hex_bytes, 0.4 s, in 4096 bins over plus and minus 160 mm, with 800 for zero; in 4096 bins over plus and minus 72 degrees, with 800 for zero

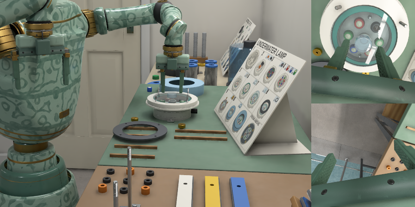R -287 282 1160, -1 100 0, 91 1 41, 110. L 59 404 1568, -1 100 -1, 100 1 -9, 50. Base. Camera 1319, 0 28 96, 100 0 0

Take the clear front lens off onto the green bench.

80080080080080080000081280F8948008008008B5800800800
